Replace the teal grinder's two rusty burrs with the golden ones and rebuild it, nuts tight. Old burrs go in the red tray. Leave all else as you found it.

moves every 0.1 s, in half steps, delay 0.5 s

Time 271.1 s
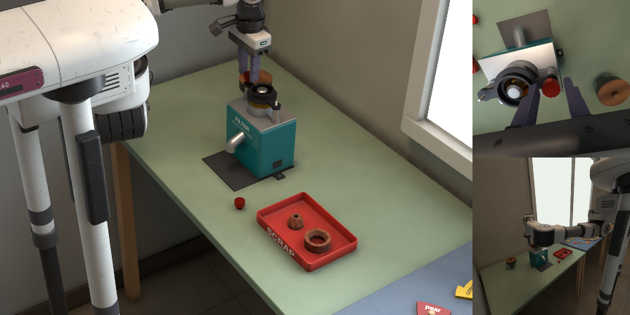C538 R511750654500600500437500577036e423702635

R500500500500380500500
R500498500500380500500
R500498500498388501464
R500500500498424501500
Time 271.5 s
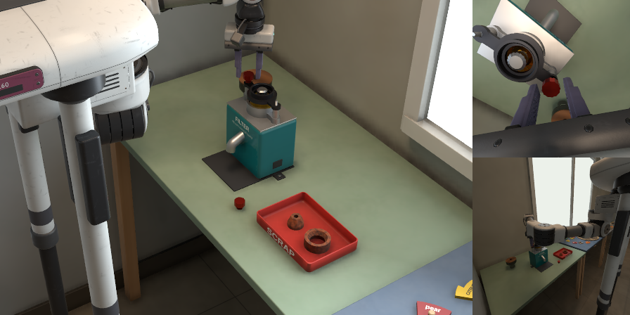C538 R511749654500600500400500502036e423701635

R500500500500466500500
R500500500
hold
R500500500500500500500
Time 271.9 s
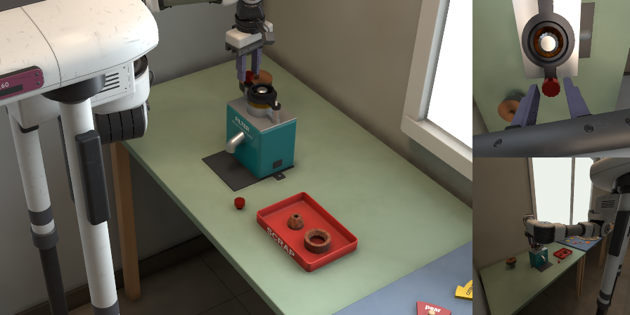C538 R511749654500600500434500425036e423699635

hold
hold
hold
R500500500500548500500
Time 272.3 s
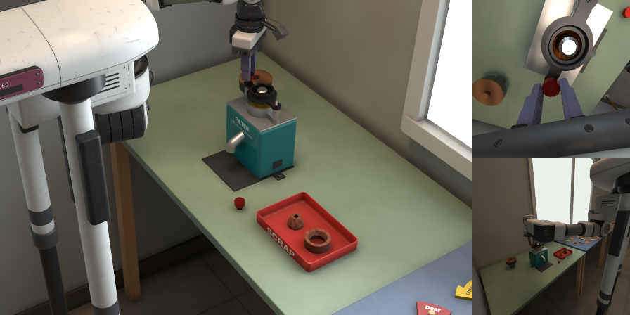C538 R511749654500600500464500407025e423697635

R500500500500596500500e501516502
R500500500500618500500
R500500500500620500500
R500500500500620500500
R500500500499620498500
R500500500499620498500
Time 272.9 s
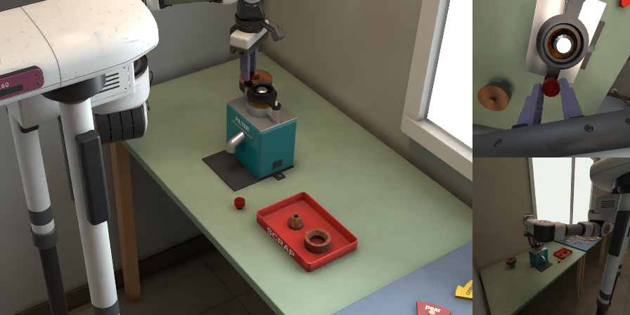C538 R511749654500600499453499412025e423698635

R500500500500620500500
R500500500502620499500e497512500
R500500500500620497500
R500500500499620498500
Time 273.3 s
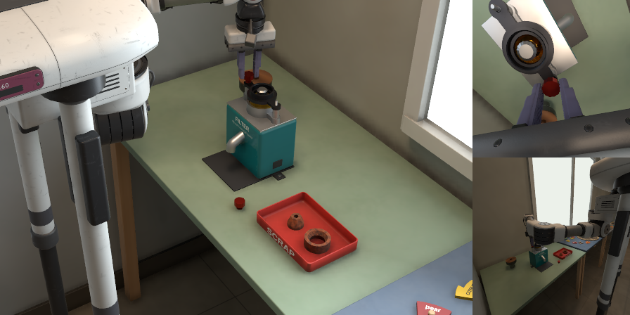C538 R511749654499600500402499478025e423700635

R500500500500620500500
R500500500500620500500
R500500500500620500500e504512502
R500500500500620500500
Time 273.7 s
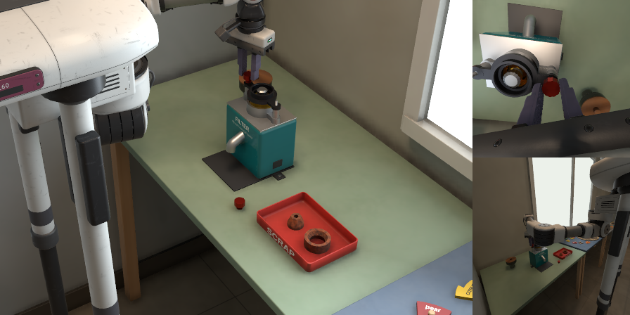C538 R511749654500600500427500568025e424701635

R500500500500620500500
R500500500500620500500
R500500500500620500500
R500500500500620500500e500510500
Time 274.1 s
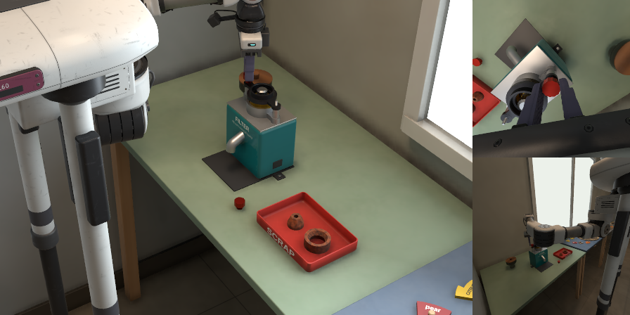C538 R511750654500600500505500600025e423702635

R500500500500620500500
R500500500500620500500
R500500500500622500500
R500500500500622500500
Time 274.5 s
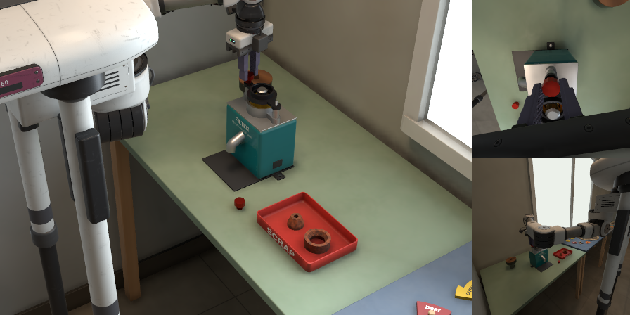C538 R511750654500600500572500569025e424704635

R500500500500612500511
R500500500500574500500
R500500500500534500500
R500500500500510500500
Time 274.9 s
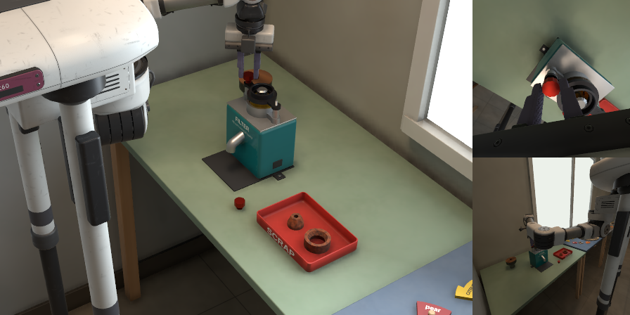C538 R511750654500600500598500479025e424705635

hold
hold
hold
hold
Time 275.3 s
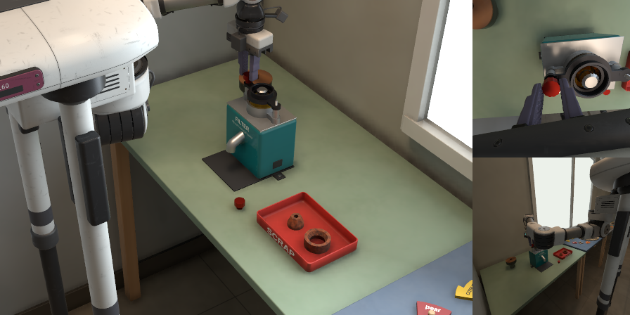C538 R511750654500600500566500425025e424705635

R500500500500452500500e498506501
R500500500500404500500
R500500500500382500500
R500500500500380500500
R500500500500380500500
R500500500500380500500
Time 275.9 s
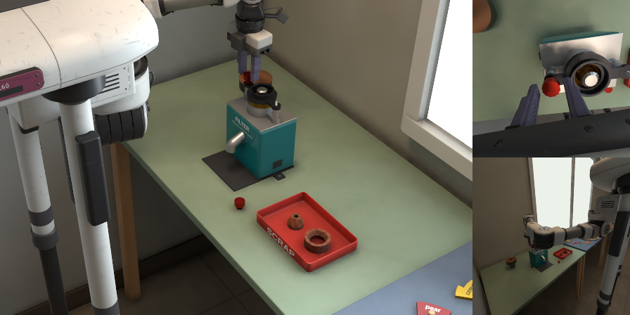C538 R511750654500600500565500424036e424705635

R500500500500380500500e500502500
R500500500500380500500
R500500500500380500500
R500500500500380500500
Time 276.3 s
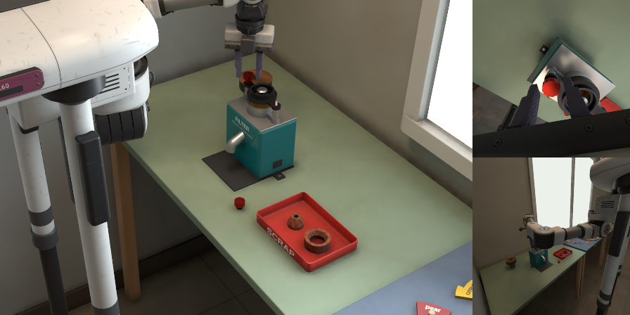C538 R511750654500600500600500498036e424705635

R500500500499380498500
R500500500500380500500
R498500501500380500500e500498500
R500500500500380500500
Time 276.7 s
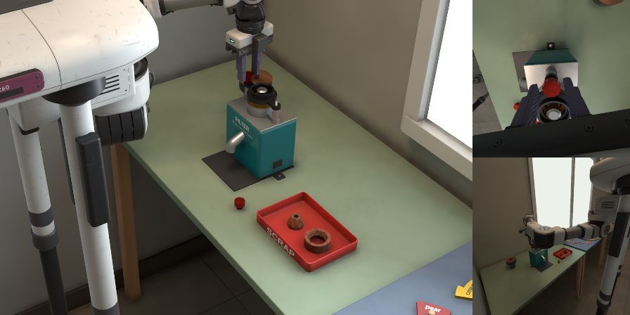C538 R511750654500600500566500575036e424704635

R500500500500380500500
R500500500500380500500
R500500500500380500500
R500500500500380500500
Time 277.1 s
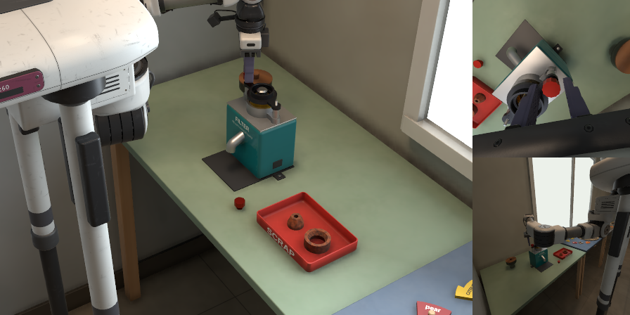C538 R511750654500600500486500599036e423703635

R500500500500380500500e500498500
R500500500500380500500
R500500500500380500500
R500500500498380501500
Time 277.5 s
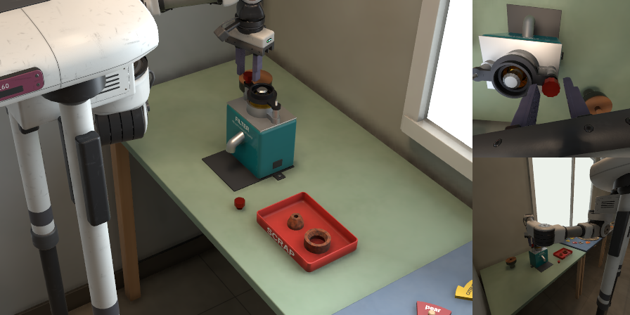C538 R511750654500600500422500562036e423702635

R500500500498380501500
R500500500500386500464
R500500500500424500500
R500500500500466500500
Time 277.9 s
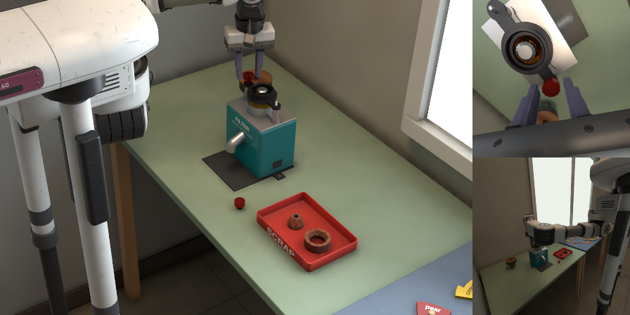C538 R511750654500600500405500470036e423701635

hold
hold
hold
hold
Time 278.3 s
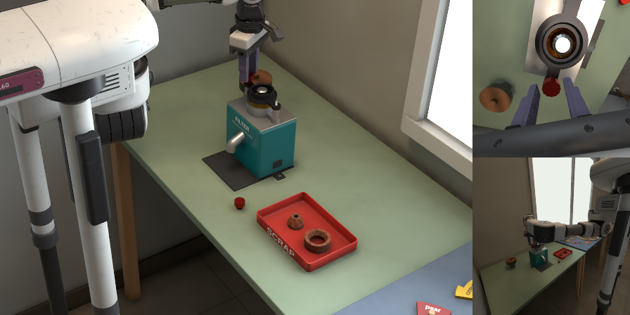C538 R511750654500600500457500410036e423698635

hold
R500500500500548500500
R500500500500596500500e501514502
R500500500500618500500
R500500500500620500500
R500500500500620500500
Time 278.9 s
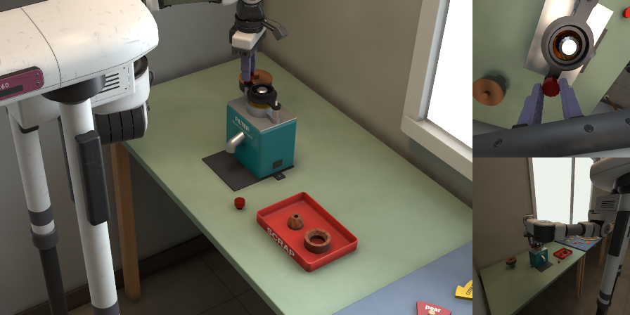C538 R511750654500600499464500407024e423698635

R500500500500620500500
R500500500500620500500e497512500
R500500500500620500500
R500500500500620500500
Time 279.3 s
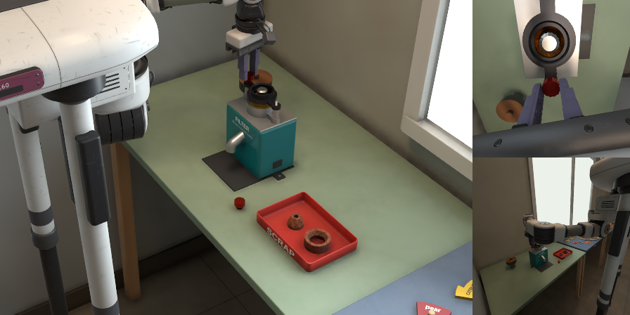C538 R511750654500600499421499439024e423700635

R500500500499620498500
R500500500499620498500
R500500500499620498500
R500500500499620498500e497510500
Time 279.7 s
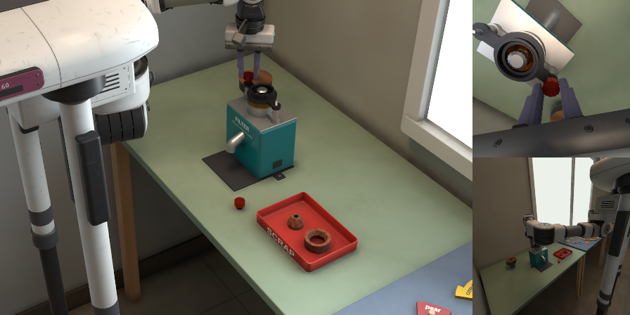C538 R511750654499600500402500521024e424701635

R500500500499620498500
R498500501499620498500
R498500501500620500500
R498500501500620500500e497510500
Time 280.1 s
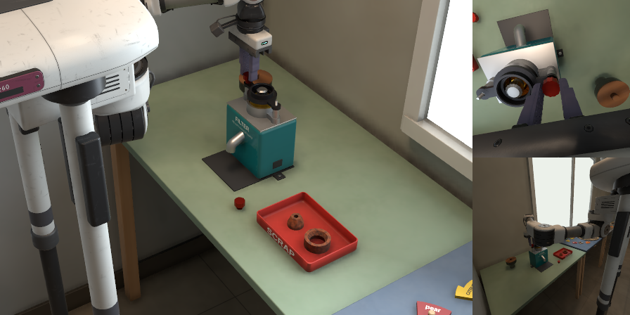C538 R512750654499600500443500582024e424702635

R498500501500620500500
R498500501500620500500
R498500501500620500500
R498500501500620500500e500506500
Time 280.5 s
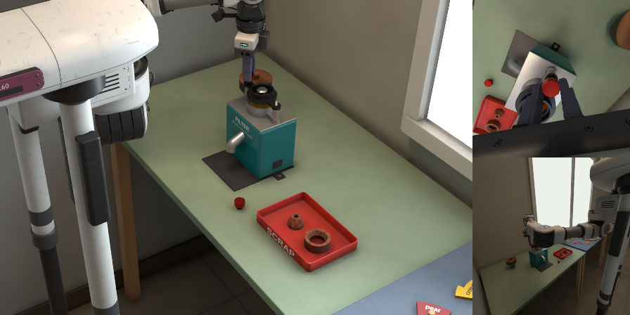C538 R512750654500600500537500593024e424703635

R498500501500620500500
R500500503500620500500
R501500502500614500512
R501500502500576500500
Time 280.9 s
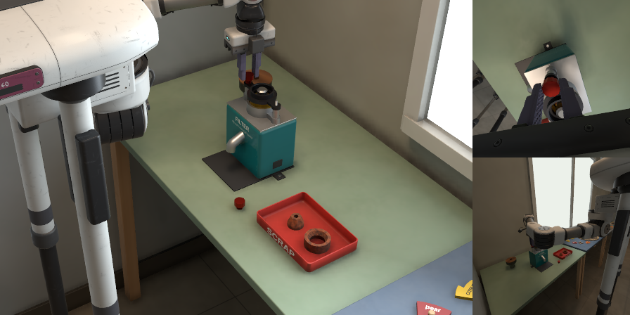C538 R511750654500600500595500532024e424705635

R501500502500534500500
hold
hold
hold
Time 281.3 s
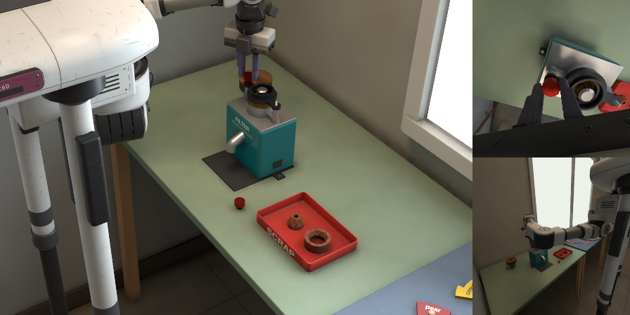C538 R511750654499600500586500449024e424705635

R500500500
hold
hold
hold
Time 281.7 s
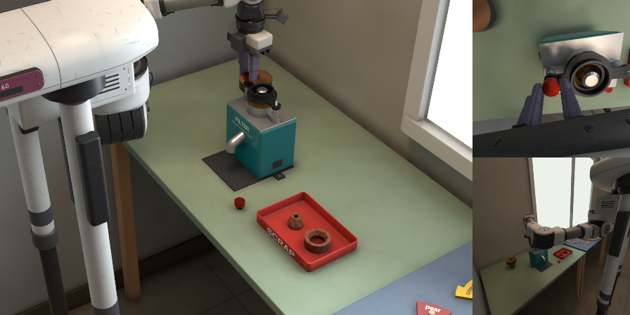C538 R511750654499600500562500422024e424705635

R500500500500452500500
R500500500500404500500e498504501
R500500500500382500500
R500500500500382500500
R500500500500380500500
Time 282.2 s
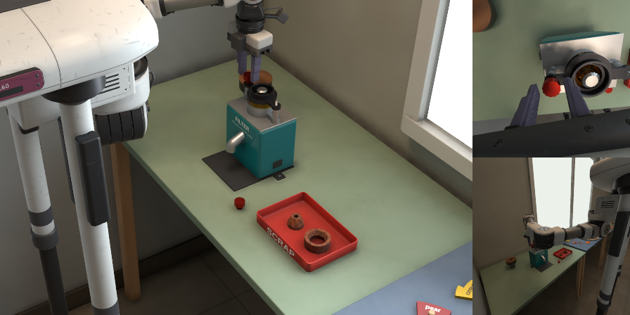C538 R511750654499600500563500422036e424705635

R500500500500380500500
R500500500500380500500
R500500500500380500500e500500500
R500500500500380500500
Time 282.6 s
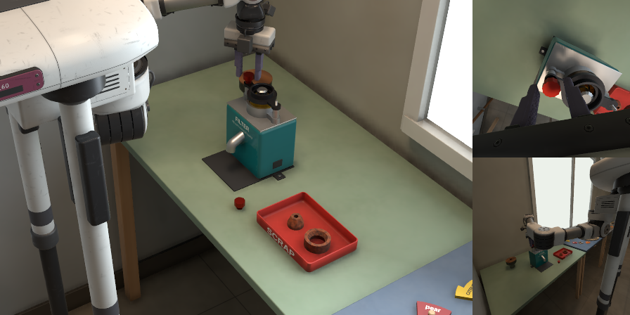C538 R511750654500600500597500476036e424706635

R500500500500380500500
R500500500500380500500
R500500500500380500500
R500500500500380500500e500500500
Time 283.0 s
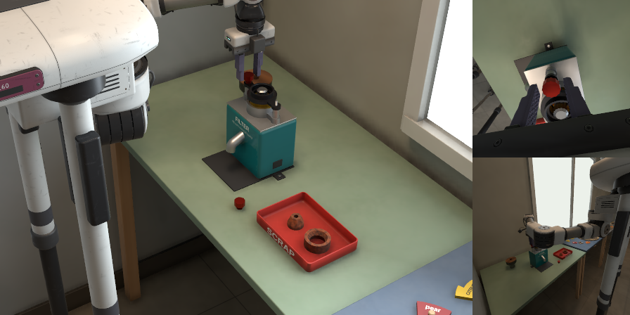C538 R511750654500600500581501559036e424704635

R500500500500380500500
R500500500500380500500
R500498500500380500500
R500500500500380500500
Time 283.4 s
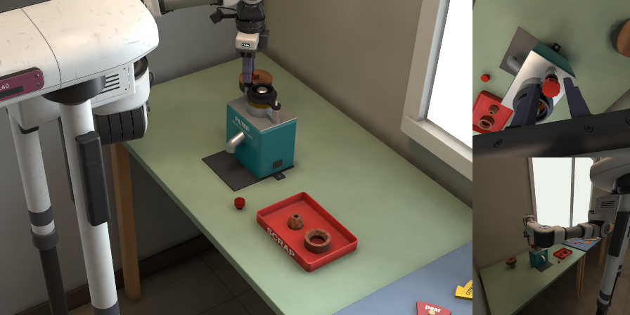C538 R511750654500600500518500598036e424703635

R500500500500380500500
R500500500500380500500
R500500500500380500500e500498500
R500500500498380501500
